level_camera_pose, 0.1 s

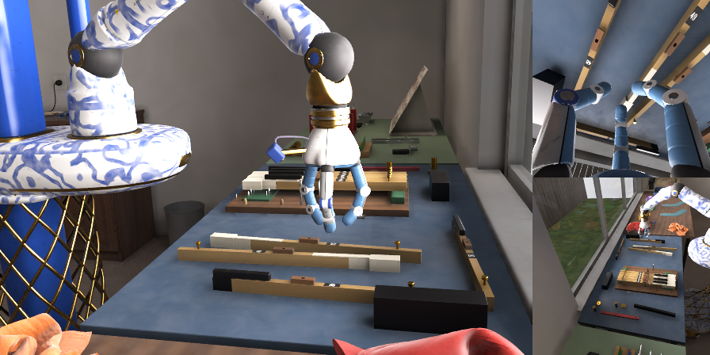R 93 267 830, 0 100 -1, 28 1 96, 34, tips 0 -25 147, 22 12 146, -21 12 146. Base. Camera 1137, -1 23 97, 100 5 0
R523567458500600499528501596034t500500500i500500500m500500500 B500500500

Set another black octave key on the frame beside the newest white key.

R521568444500600499529501596034
